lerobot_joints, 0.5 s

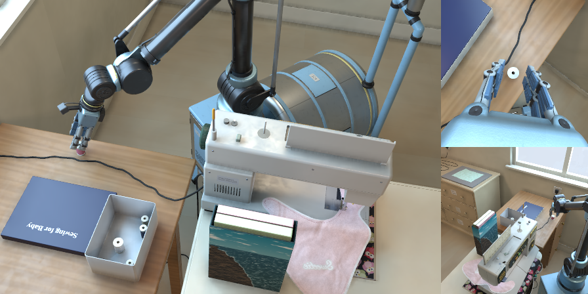R joints 7 2 126 -7 66 -163, 831 -92 58, 38 -15 -91, -37 -93 0, 48. Camera 1025 984 1301, -36 -51 -78, -84 54 3
{"j1.pos": 6.5, "j2.pos": 2.5, "j3.pos": 126.1, "j4.pos": -6.5, "j5.pos": 65.8, "j6.pos": -163.1, "grip.pos": 40}

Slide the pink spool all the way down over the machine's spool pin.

{"j1.pos": 6.3, "j2.pos": 5.5, "j3.pos": 131.7, "j4.pos": -6.6, "j5.pos": 66.0, "j6.pos": -162.8, "grip.pos": 37}
